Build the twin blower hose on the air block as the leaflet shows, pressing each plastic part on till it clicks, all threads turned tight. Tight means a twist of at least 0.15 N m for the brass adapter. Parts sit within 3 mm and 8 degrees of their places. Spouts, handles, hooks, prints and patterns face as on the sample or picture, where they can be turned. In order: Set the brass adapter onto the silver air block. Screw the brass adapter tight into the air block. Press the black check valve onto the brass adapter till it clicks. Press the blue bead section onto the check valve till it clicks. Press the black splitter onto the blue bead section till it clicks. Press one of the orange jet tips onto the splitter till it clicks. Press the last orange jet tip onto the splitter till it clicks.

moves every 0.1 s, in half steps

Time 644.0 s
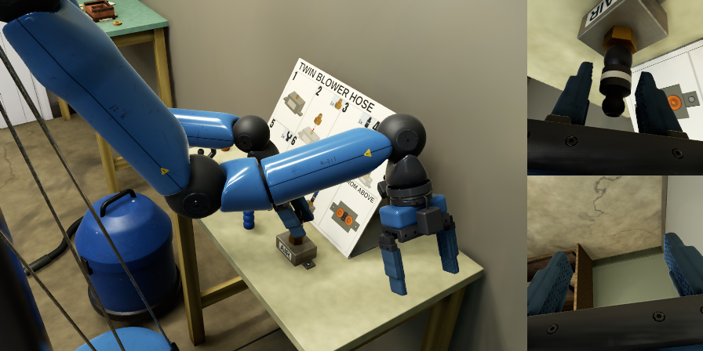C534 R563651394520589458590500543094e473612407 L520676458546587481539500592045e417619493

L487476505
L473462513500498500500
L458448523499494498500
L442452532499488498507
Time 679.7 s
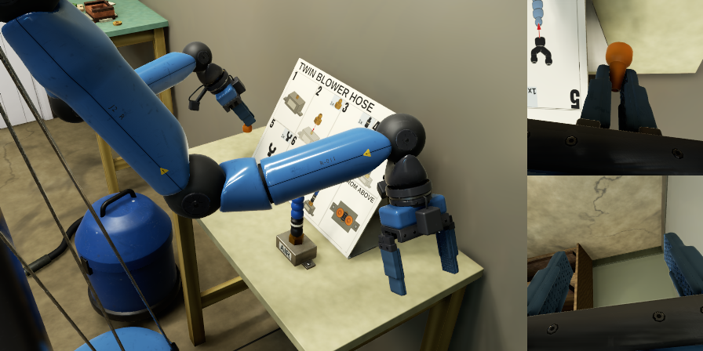C534 R563651394520589458590500543094e473612407 L492666558556583506491499600014e396624506

L512448391498576501500
L515450391500576500500
L518450392498578501500
L521450393498576501500
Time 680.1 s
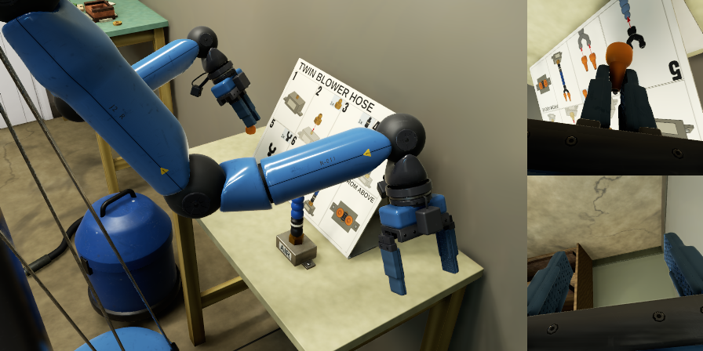C534 R563651394520589458590500543094e473612407 L494654534550583475546500589014e399623508

L524450395497570499500
L528452398497560499500
L531454398500538500500
L533454402500516500500
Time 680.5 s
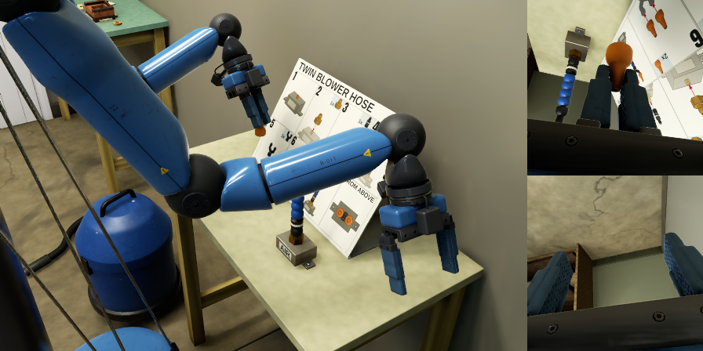C534 R563651394520589458590500543094e473612407 L499645515536583457577500563014e409621509

L533454402
L533454402
L532454405
L532454405
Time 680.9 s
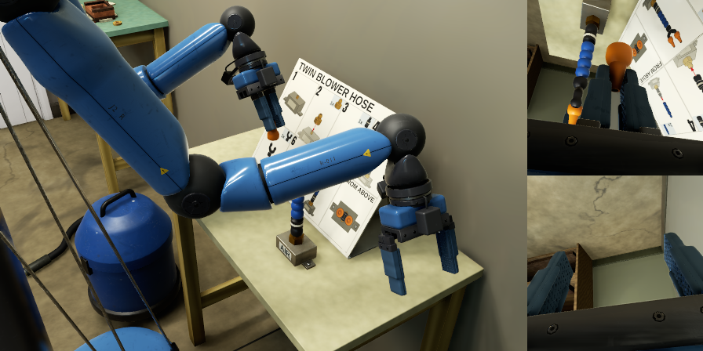C534 R563651394520589458590500543094e473612407 L506636493534583456580500561014e416620506

L529456404
L527456403
L523460410
L521466421
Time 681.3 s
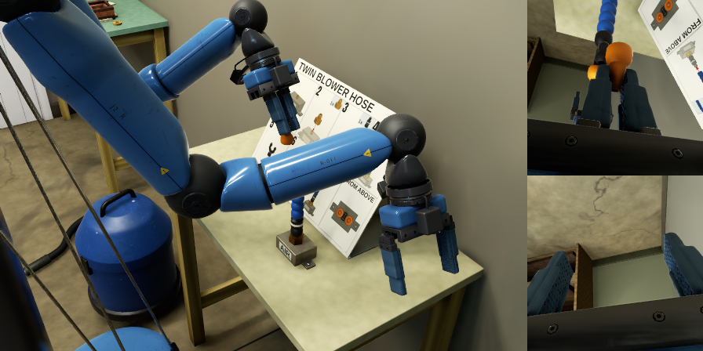C534 R563651394520589458590500543094e473612407 L513626472534583456580500561014e425617500

L514484445
L508500470
L503504489
hold
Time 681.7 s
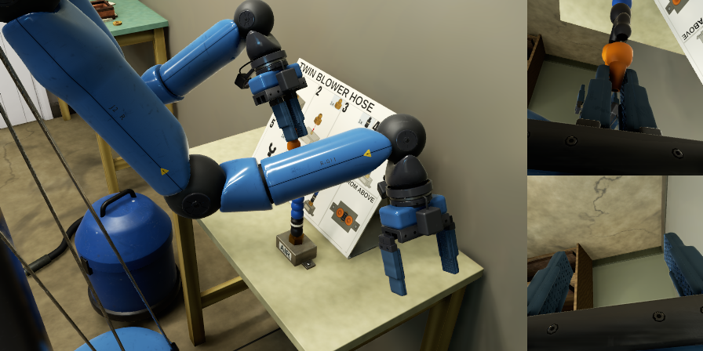C534 R563651394520589458590500543094e473612407 L515623461534583456580500561014e427616496

hold
L500498500
hold
hold
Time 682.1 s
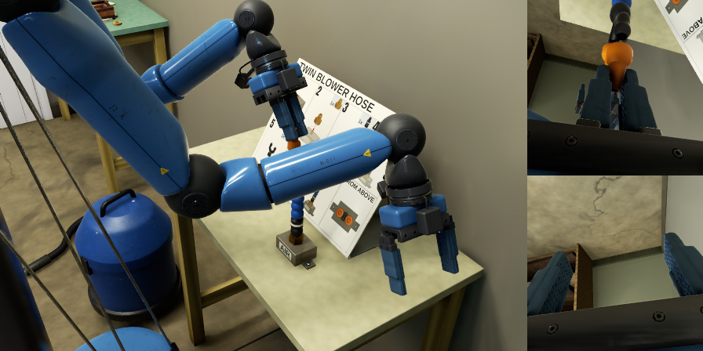C534 R563651394520589458590500543094e473612407 L516623461534583455580500561014e428616497

L500508500
L501516502
L501522502
L500526500
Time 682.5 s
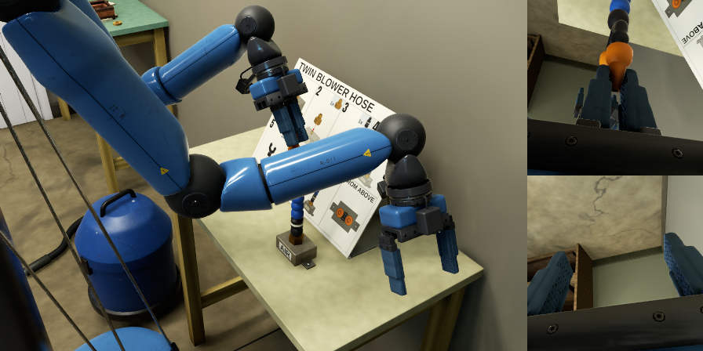C534 R563651394520589458590500543094e473612407 L516627461534583455580500561014e426616497

L499528498
L500528496
L504524495
L505530492
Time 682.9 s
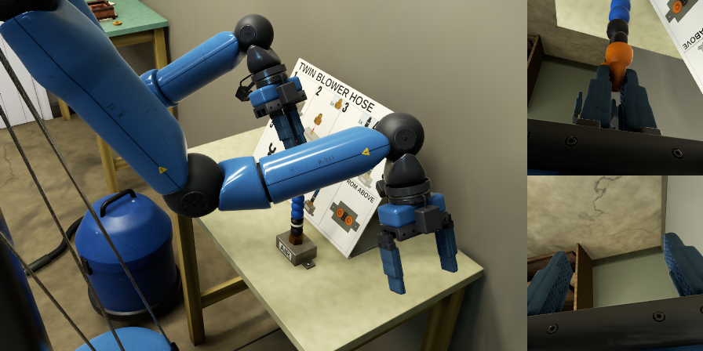C534 R562650394520589458590499543094e473612407 L516630461535582455579499561014e425617497

L507536491
L508540490
L508540490
hold
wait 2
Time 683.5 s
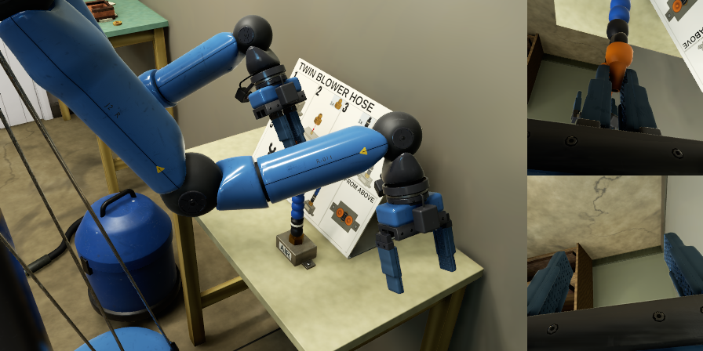C534 R562650394520589458590499543094e473612407 L516630461536582455579499561014e425617497

L504524495
L500508500
L503500501
L502496499
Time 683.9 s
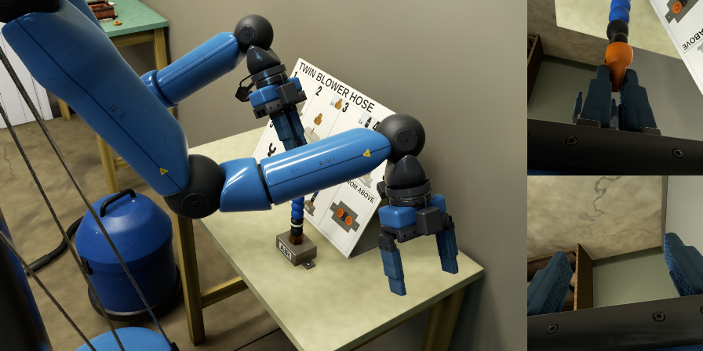C534 R563651393520589458590500543094e473612407 L516630461534583455579500561014e425617497

L499494498
hold
hold
hold
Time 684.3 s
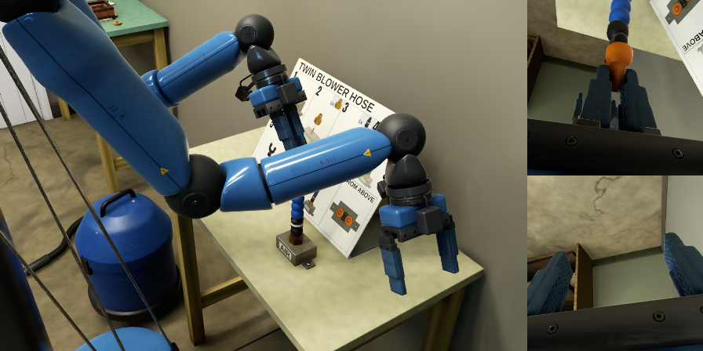C534 R563651394520589458590500543094e473612407 L516630461534583456579500561014e425617497

L502494499500502500521
L500494500
hold
L500494500499500498500
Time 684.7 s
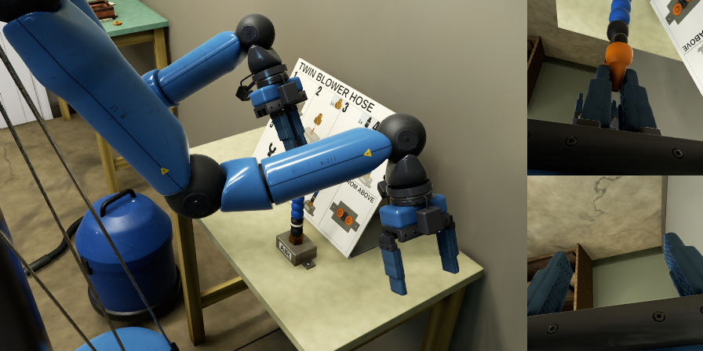C534 R563651394520589458590500543094e473612407 L516630461534583456579500561014e425617497

hold
hold
L497502502
L488502514
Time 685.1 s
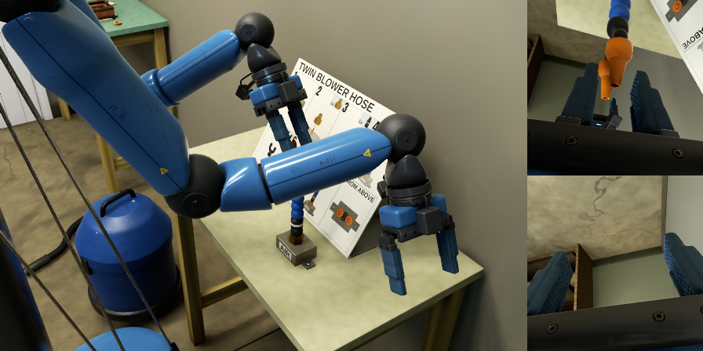C534 R563651394520589458590500543094e473612407 L516629461534583455579500561035e425617497

L474500531
L459498549
L450494564500500500540
L447484568500500500540
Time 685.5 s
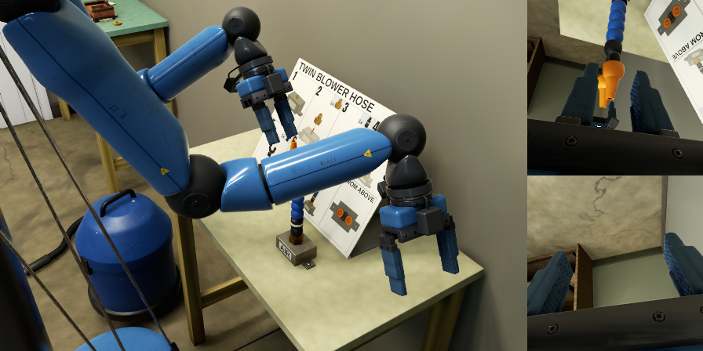C534 R563651394520589458590500543094e473612407 L508629471534582455579500561035e418619501

L451478563500500500540
L463482547501500502540
L474488531501500502534
L488494514
